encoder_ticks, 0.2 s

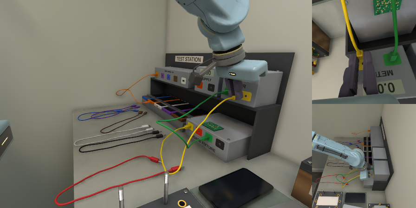R joints 26 50 22 71 -28 44 -15, 750 -156 185, 42 1 -91, 1 100 1, 9. Torso joints 574. Base. Camera 380 -433 275, 44 85 -28, 89 -45 2
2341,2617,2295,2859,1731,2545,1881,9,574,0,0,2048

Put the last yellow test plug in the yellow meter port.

2342,2622,2294,2846,1729,2553,1874,0,574,0,0,2048
